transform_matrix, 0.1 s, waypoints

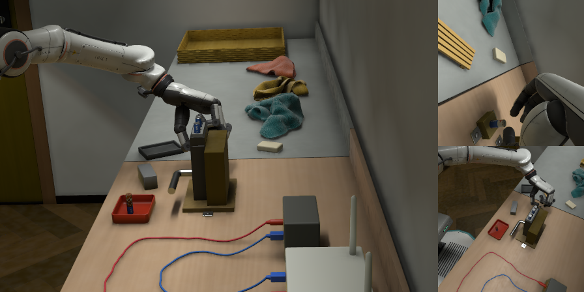R 715 393 60, 12 -47 -87, 99 15 6, 11, tips 24 43 154, 25 91 157, 9 61 105, -14 58 93, -30 55 84. Camera 529 -1362 734, 11 93 -35, 99 -14 -5
matrix: -0.102 0.987 0.122 0.715 0.868 0.149 -0.473 0.393 -0.486 0.057 -0.872 0.060; gripper: 0.011; thumb: 0.024 0.043 0.154; index: 0.025 0.091 0.157; middle: 0.009 0.061 0.105; ring: -0.014 0.058 0.093; little: -0.030 0.055 0.084

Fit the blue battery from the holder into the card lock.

matrix: -0.103 0.987 0.123 0.713 0.868 0.149 -0.473 0.390 -0.486 0.058 -0.872 0.050; thumb: 0.024 0.044 0.154; index: 0.025 0.090 0.156; middle: 0.009 0.062 0.106
